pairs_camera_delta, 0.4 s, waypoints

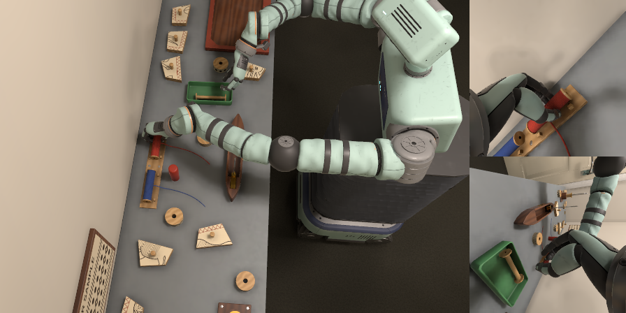R -29 -229 1312, -62 34 71, 2 91 -42, 16, tips 13 25 105, 18 53 105, 4 54 105. L -248 -57 1320, -17 40 90, 98 14 13, 19, tips 13 -19 105, 18 -50 106, 3 -51 106. Base. Camera 1213, 4 -41 -91

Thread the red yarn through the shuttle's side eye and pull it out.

R: position x=+45 y=+53 z=-48 rotation rx=-2.1 ry=-11.4 rz=+0.2 grip=+1 thumb thumb_x=+0 thumb_y=+0 thumb_z=+0 index index_x=+0 index_y=+1 index_z=+0 middle middle_x=+0 middle_y=+0 middle_z=+0 | L: position x=+5 y=-13 z=-33 rotation rx=+2.9 ry=-0.1 rz=-0.3 grip=-16 thumb thumb_x=+1 thumb_y=-9 thumb_z=-2 index index_x=+0 index_y=+7 index_z=-2 middle middle_x=+1 middle_y=+4 middle_z=-1 | base forward=+0 left=+0 turn_left=+0.0
